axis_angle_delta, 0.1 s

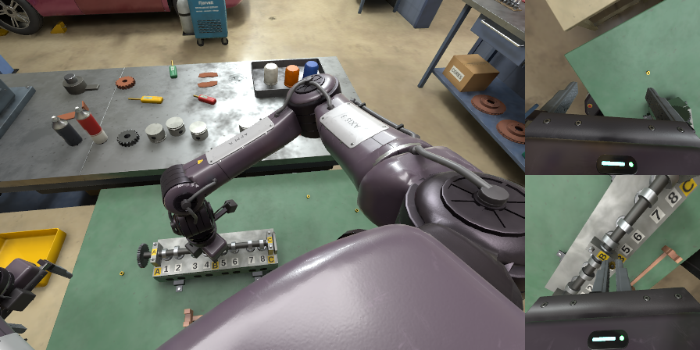R 368 -58 142, 0 0 -100, -97 -24 0, 9. L 479 306 182, 0 0 -100, 50 -87 0, 110. Base. Head -36 54. Camera 115 -42 791, 47 -35 -81, -59 -81 0

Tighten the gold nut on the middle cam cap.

right position: 0.0 0.0 0.1; rotation: 0.00 0.00 -1.00 27.0; gripper: 0.0
left position: 0.0 0.0 0.0
base: 0.0 0.0 0.0
